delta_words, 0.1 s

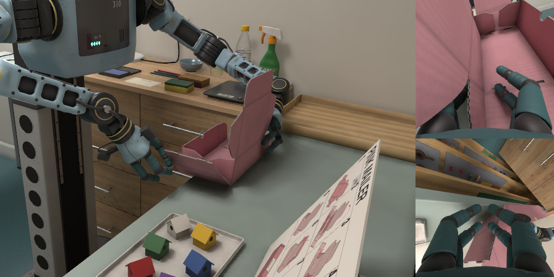R -83 461 887, 57 77 29, -8 -30 95, 9, tips 19 -13 131, 19 13 131, -19 13 131, -19 -12 131. L 166 477 1094, -35 48 -80, -83 25 51, 37, tips 19 27 131, 19 -27 131, -19 -27 131, -19 26 131. Base. Camera 1313, 2 39 92, 100 -5 0

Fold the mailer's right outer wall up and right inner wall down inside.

R right 20 up 33 away 17 tipaway 12 ccw 2 tipleft 7 close 1t500500501i500500501m500500500r500500500 L left 1 down 10 tipright 1 close 15t500501501i500505499m500500500r500513502 B500500500
